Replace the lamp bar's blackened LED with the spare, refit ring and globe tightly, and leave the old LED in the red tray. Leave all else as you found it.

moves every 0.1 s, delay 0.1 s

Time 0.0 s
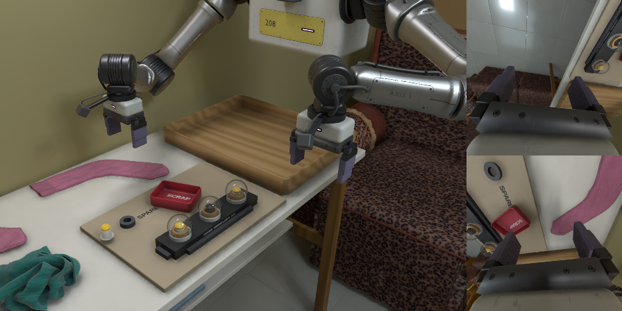C529 R431624505500600500424500566094e438607581 L542606438500600500424500565094e623570445

hold
B505500500
B517500500
B533500500
B547500500
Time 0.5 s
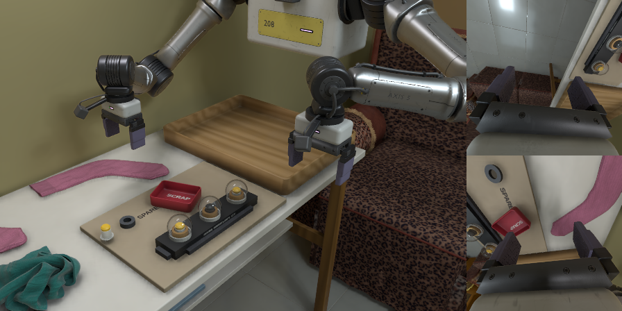C529 R429624503500600500424500566094e437607579 L540607436500600500424500565094e621570443

B555500500
B555500501
B547500501
B533500500
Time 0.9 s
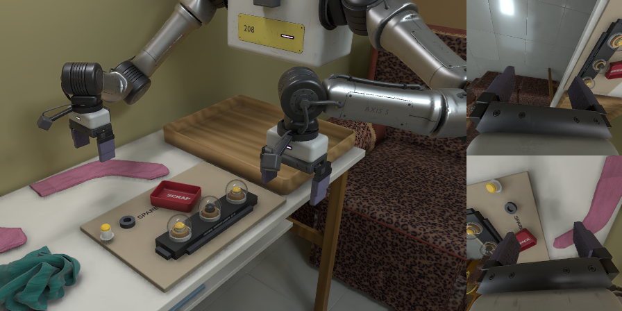C529 R414624485500600500424500565094e423607563 L525606418500600500424500565094e607570427

B516500500
hold
hold
hold
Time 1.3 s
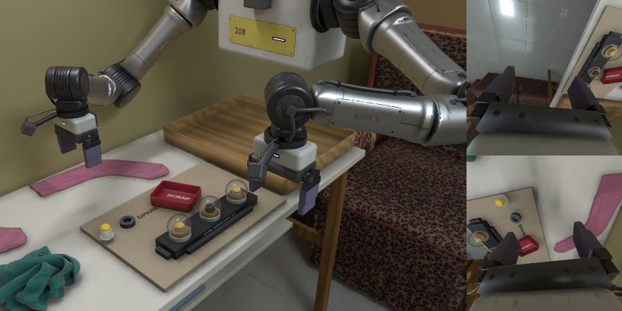C529 R410624480500600500424500565094e417607556 L521606414500600500424500565094e601570420

hold
hold
hold
hold
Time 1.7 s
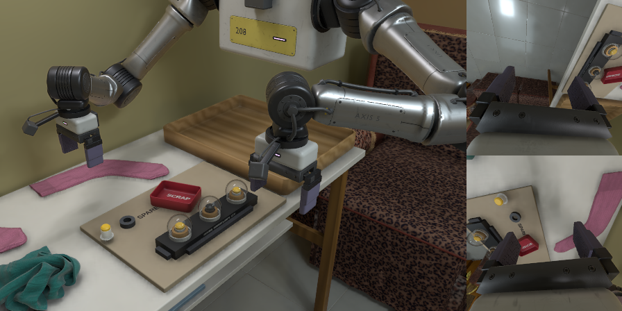C529 R411624480500600500424500565094e417607557 L521606414500600500424500565094e602570421

L495503507500504500477
L490507515500510500500
L485511524500525500500
L484512527500540500500
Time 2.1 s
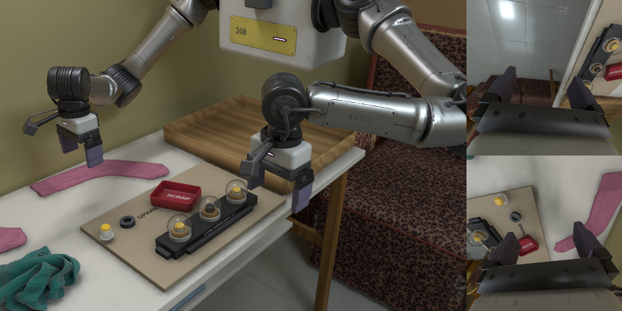C529 R410624480500600500424500565094e417607556 L518608418500600500431500573086e600571420

L484511526500549500500
L485510524500551500500
L485510523500552500500
L485510523500552500500
